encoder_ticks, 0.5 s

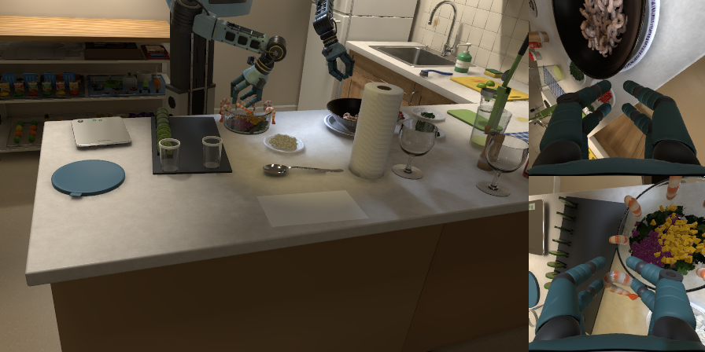R joints 68 28 -85 70 81 -107 -29, 446 -211 1044, -45 -24 -86, 22 90 -37, 25, tips 18 -21 130, 19 20 130, -19 27 131, -19 -27 131. L joints 70 70 -96 118 34 -59 77, 511 309 1073, 57 12 -81, -80 -13 -58, 15, tips 19 16 131, 19 -15 131, -19 -16 131, -19 15 131. Torso joints 914. Base. Camera 1549 -1264 1570, -59 65 -47, 71 70 9
2817,2371,1078,2847,2971,829,1721,25,18,-21,130,19,20,130,-19,27,131,-19,-27,131,2840,2848,960,3389,2438,1372,2922,15,19,16,131,19,-15,131,-19,-16,131,-19,15,131,914,0,0,2048

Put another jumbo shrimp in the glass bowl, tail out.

2821,2347,1072,2801,3007,829,1769,24,19,-21,130,19,19,130,-19,21,130,-19,-21,130,2840,2848,959,3388,2438,1373,2922,15,19,16,131,19,-16,131,-19,-16,131,-19,16,131,914,0,0,2048
